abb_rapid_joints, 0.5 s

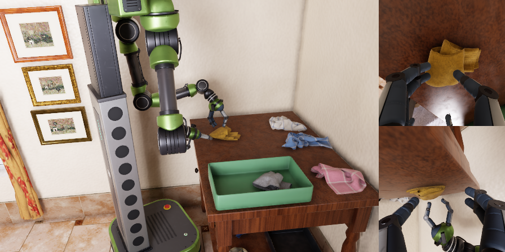R joints -69 -39 117 -67 -77 -16, 319 -64 823, 69 46 -56, -55 84 0, 89, tips 0 -54 145, 12 52 147, -12 53 146. L joints -20 -2 106 33 -67 136, 473 0 829, 7 -14 -99, 47 -87 16, 43, tips 0 31 146, 12 -29 147, -12 -29 147. Torso joints 629. Base. Camera -328 -1252 1542, 39 81 -43, 89 -46 -5
T_ROB_R: MoveAbsJ [-69.3,-38.6,116.9,-66.5,-77.3,-16.3], vmax, fine, tool0;
T_ROB_R: g_MoveTo 89.3;
T_ROB_R: Set_thumb [0.0,-53.8,145.4];
T_ROB_R: Set_index [11.5,52.4,146.9];
T_ROB_R: Set_middle [-11.5,52.8,146.4];
T_ROB_L: MoveAbsJ [-20.3,-2.0,105.7,33.1,-66.7,135.8], vmax, fine, tool0;
T_ROB_L: g_MoveTo 43.0;
T_ROB_L: Set_thumb [0.0,30.7,145.6];
T_ROB_L: Set_index [11.5,-29.4,146.6];
T_ROB_L: Set_middle [-11.5,-29.3,146.8];
Set_torso [628.8];
Set_base [0.0,0.0,0.0];

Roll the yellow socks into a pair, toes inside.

T_ROB_R: g_MoveTo 89.1;
T_ROB_R: Set_thumb [0.0,-54.0,146.1];
T_ROB_R: Set_index [11.5,52.7,146.9];
T_ROB_R: Set_middle [-11.5,52.6,147.1];
T_ROB_L: MoveAbsJ [-15.1,-7.6,107.4,43.7,-61.8,125.7], vmax, fine, tool0;
T_ROB_L: g_MoveTo 45.5;
T_ROB_L: Set_thumb [0.0,31.5,145.6];
T_ROB_L: Set_index [11.5,-30.2,146.6];
T_ROB_L: Set_middle [-11.5,-30.2,146.8];
